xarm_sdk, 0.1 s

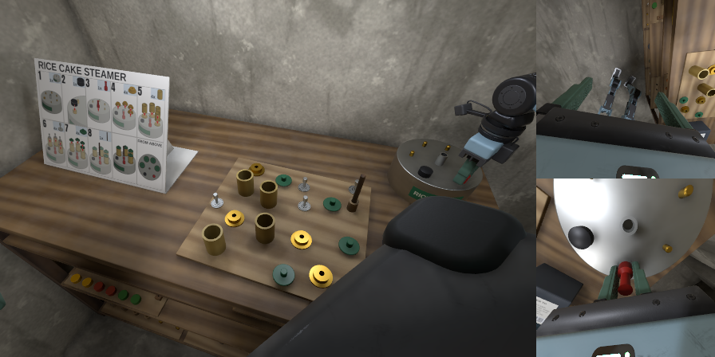R 253 -683 102, 0 0 -100, -2 -100 0, 24. L 376 164 291, 0 0 -100, 27 -96 0, 110. Base. Head -36 45. Camera 170 -48 535, 57 -42 -71, -59 -81 0
right.set_servo_cartesian([252.7, -682.8, 102.1, -179.9, -0.2, -1.0])
right.set_gripper_position(184)
left.set_servo_cartesian([376.1, 163.5, 291.0, 179.9, 0.2, 15.6])
left.set_gripper_position(850)
base.move(0.0, 0.0, 0.0)
head.move(-36.1, 45.1)

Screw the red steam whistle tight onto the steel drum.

right.set_servo_cartesian([253.6, -683.7, 102.3, -179.7, 0.3, -30.0])
right.set_gripper_position(114)
left.set_servo_cartesian([376.3, 163.4, 290.8, 179.9, 0.2, 15.6])
base.move(-0.1, 0.0, 0.0)
head.move(-36.0, 45.0)
